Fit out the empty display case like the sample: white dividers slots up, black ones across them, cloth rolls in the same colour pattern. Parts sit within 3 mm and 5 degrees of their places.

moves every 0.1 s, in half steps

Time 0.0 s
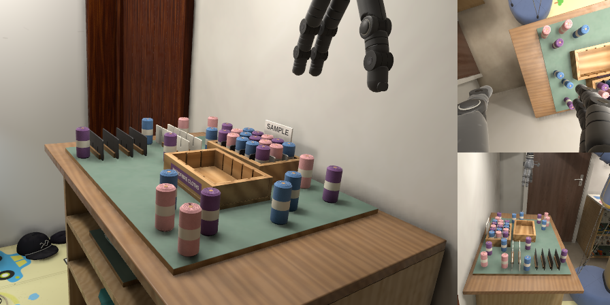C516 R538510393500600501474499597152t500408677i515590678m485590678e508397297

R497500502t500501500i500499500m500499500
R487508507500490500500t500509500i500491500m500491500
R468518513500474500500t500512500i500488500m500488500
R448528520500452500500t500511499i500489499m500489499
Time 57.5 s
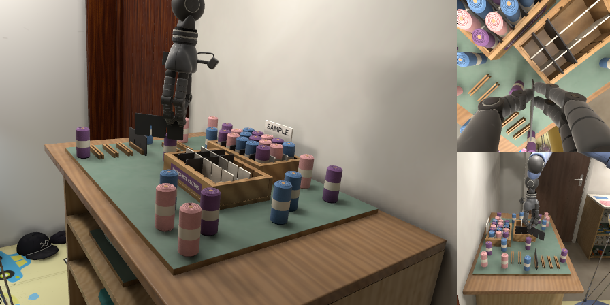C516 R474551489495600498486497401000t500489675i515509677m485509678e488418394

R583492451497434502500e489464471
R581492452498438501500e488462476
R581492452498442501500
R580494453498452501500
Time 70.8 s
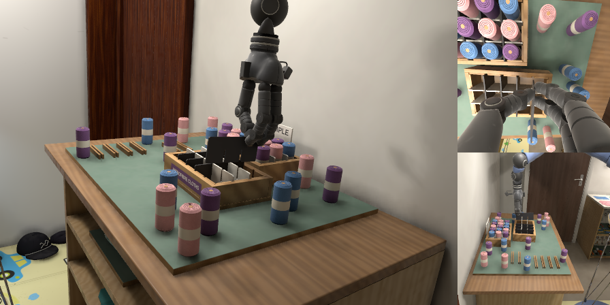C516 R517552458497600492553495416000t500490676i515510678m485510678e486417372

hold
hold
R497504500500502500500
R496508501
R496506501500502500500
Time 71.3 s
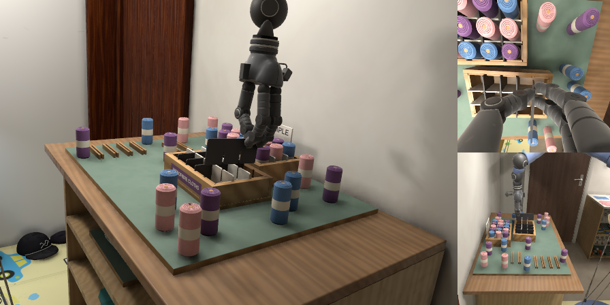C516 R517553457497600492552495415000t500490676i515510678m485510678e486418372

R496504501
hold
hold
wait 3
R500508503498502501500
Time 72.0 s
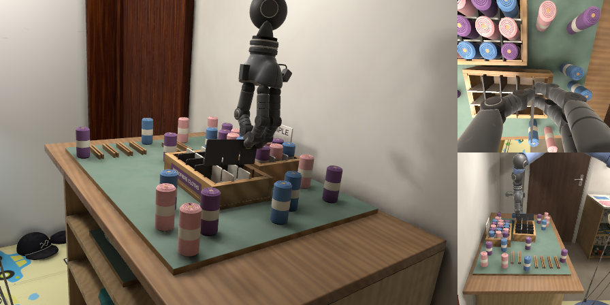C516 R517553457497600492552495415000t500490676i515510678m485510678e487418372

R501518504
R500520503
R498516501
R500512503
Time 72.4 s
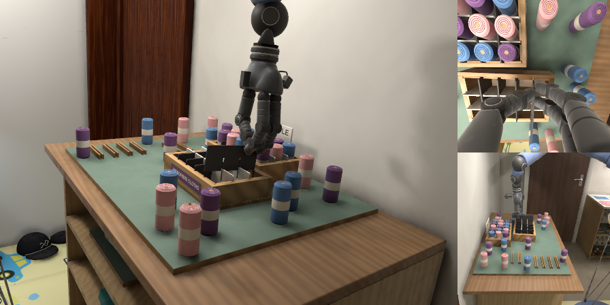C516 R517557458496600492551495414000t500490676i515510678m485510678e488421374

R501510504
R500510503500500497500
R497512500
R493516497504500495500
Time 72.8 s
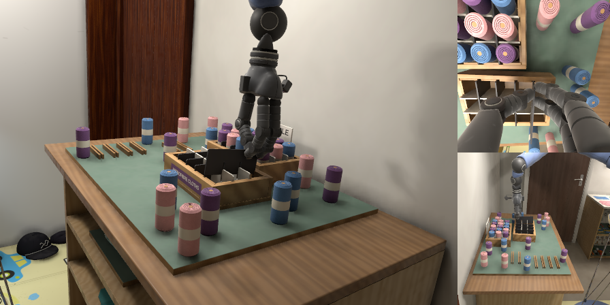C516 R518559458497600492551495414000t500490676i515510678m485510678e488422374

R493522497504500492500
R494524499503500493500
R496524501502500496500
R496520501
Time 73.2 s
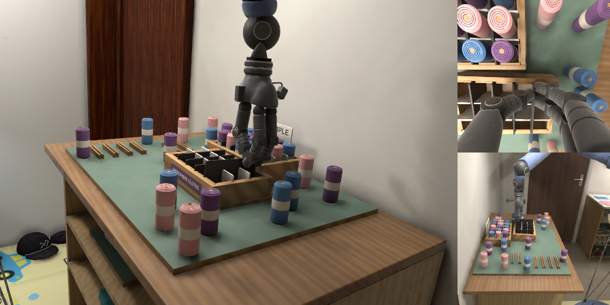C516 R517564457501600494551494414000t500490676i515510678m485510678e488425372

R497518500
hold
R497504502
hold
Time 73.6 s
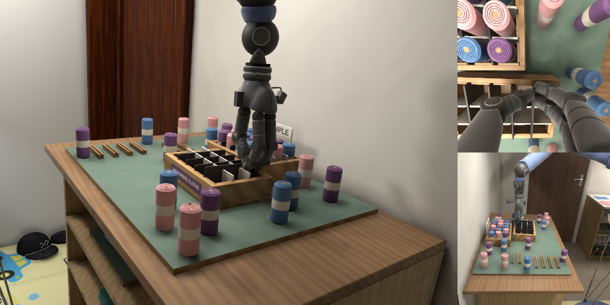C516 R517567457502600495551495414000t500490676i515510678m485510678e489426371

hold
Rt500514493i500487495m500488495
Rt500505498i500496498m500496498
Rt500499500i500501500m500501500
Rt500498500i500502500m500502500
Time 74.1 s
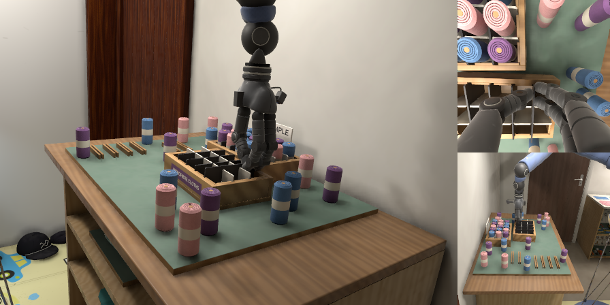C516 R517567457502600495551494414000t500489677i515511678m485511678e489426371

Rt500497500i500504500m500503500
Rt500497499i500505500m500504499
Rt500493500i500508501m500506500
Rt500494500i500508501m500504500
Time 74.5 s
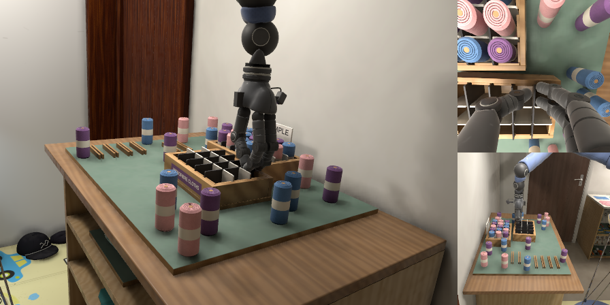C516 R517567457501600495551495414010t500483677i515514677m485516678e489427372

Rt500496500i500508501
Ri500507501
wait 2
Ri500502501
hold
Ri500501501
Ri500500501
hold
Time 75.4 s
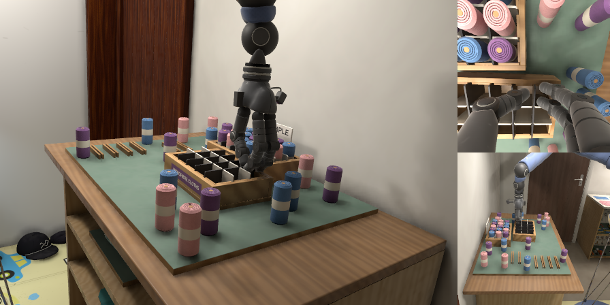C516 R517567457502600495551495414015t500481676i515520678m485517678e489427372

R498498501t500495500i500505501m500506500
R498482501t500486500i500516500m500514500
R495464496t500486500m500514500
R485458472500506500500i500509499e486468463
